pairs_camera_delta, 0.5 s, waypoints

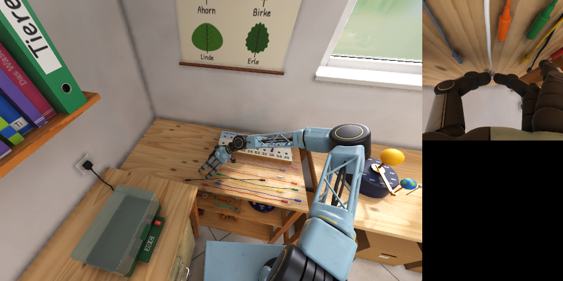R -17 135 1107, -68 45 58, -24 62 -75, 4, tips 0 -16 159, 30 102 172, 0 12 161, -30 99 175. Base. Camera 934, 0 -70 -72

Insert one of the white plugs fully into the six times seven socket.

position x=+15 y=-61 z=-47 rotation rx=+15.4 ry=+6.0 rz=-23.5 grip=-4 thumb thumb_x=+0 thumb_y=+14 thumb_z=-9 index index_x=+0 index_y=-8 index_z=+3 middle middle_x=+0 middle_y=-24 middle_z=-17 ring ring_x=+0 ring_y=-4 ring_z=+1 | base forward=+0 left=+0 turn_left=+0.0
